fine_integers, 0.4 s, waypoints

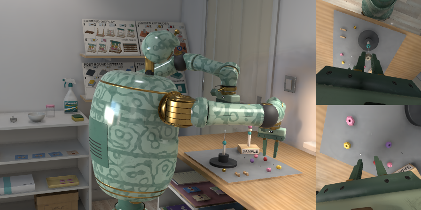R 592 -181 53, -1 2 -100, -54 84 2, 34. L 405 -96 199, 0 0 -100, 10 99 0, 18. Base. Camera -724 -1394 590, 51 84 -19, 86 -51 3
59224,-18059,5285,8903,-30118,-311,3420,40505,-9607,19909,-1574,-31337,-73,1774,0,0,0

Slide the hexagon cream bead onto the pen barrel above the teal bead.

59202,-18038,5298,8901,-30119,-308,3420,40387,-9527,17783,-1716,-31327,-80,1500,22,-29,0
